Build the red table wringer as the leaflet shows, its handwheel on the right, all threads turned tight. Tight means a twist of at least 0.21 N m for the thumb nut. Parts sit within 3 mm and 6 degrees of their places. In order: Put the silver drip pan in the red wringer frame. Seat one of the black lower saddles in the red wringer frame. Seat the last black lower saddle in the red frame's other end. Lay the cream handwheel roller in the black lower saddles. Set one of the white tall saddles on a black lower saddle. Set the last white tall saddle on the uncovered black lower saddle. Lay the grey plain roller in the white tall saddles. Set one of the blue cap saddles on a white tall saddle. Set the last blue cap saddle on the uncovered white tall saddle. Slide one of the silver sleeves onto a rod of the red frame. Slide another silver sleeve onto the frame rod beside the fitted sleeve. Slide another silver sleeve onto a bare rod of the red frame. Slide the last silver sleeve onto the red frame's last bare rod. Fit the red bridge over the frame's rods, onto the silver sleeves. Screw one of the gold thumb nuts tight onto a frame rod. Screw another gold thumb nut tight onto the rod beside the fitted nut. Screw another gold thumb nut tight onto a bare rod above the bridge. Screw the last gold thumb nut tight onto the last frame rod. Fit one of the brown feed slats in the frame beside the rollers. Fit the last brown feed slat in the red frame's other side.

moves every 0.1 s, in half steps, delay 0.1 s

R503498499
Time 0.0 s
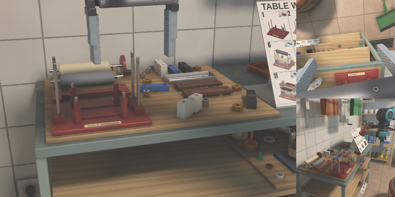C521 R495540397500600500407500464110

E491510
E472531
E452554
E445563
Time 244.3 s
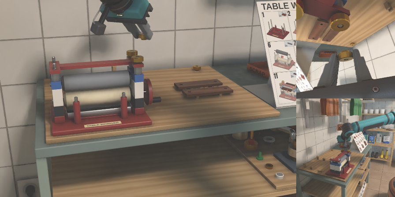C521 R492549490533570563411502545027

R374488446499448503500
R373490443501448502500
R373496444501448502500
R375500444500448502500
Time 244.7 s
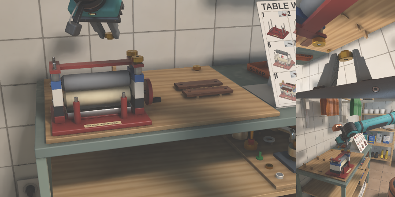C521 R471547481514571569402502518027

R374506444500448502500
R379514445500450502500
R402526455500460502500
R430534468500470502500
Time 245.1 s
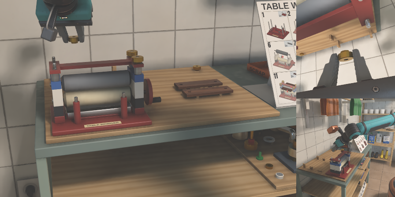C521 R451548473495571571400502491027

R462528481
hold
hold
R500500498
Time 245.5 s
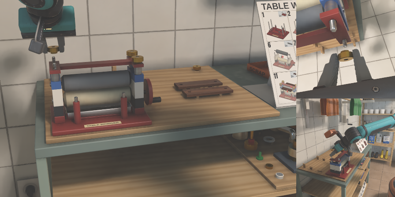C521 R444553469487571570402501481027

hold
hold
R502498500
R502502500500500502500
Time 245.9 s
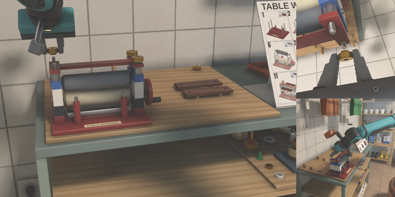C521 R444553469487571570402501481027

R502506500
R502510500
R502510500
R502510498
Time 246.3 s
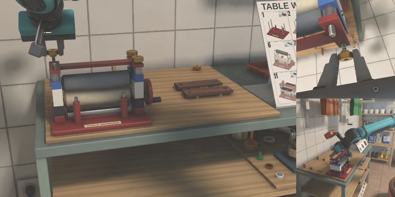C521 R444555470486571569402500481027

R502510498
R502510498
R502508498
hold
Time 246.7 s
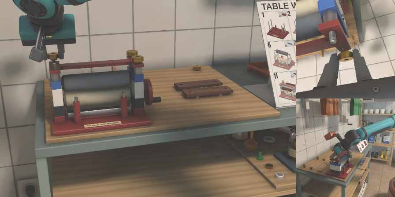C521 R444557470486571570402500481026

hold
R502496498
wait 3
R502496498500500500510
hold
hold
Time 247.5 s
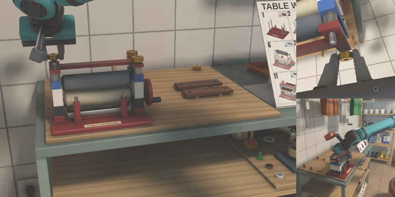C521 R444557470487571570402500481036

hold
hold
R502500500490500498500
R502502500476500495500
R502504500463500493500
